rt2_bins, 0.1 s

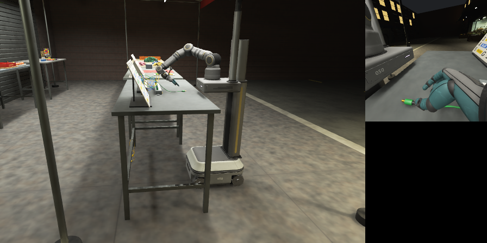R 343 -69 882, -75 1 -66, 2 100 -1, 13, tips 13 21 104, 13 58 106, 5 36 62. Base. Camera 620 1943 1203, -15 -94 -31, -99 15 2

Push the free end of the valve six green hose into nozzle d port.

0 128 128 126 128 128 128 213 128 128 128 128 128 128 128 128 128 128 128 128
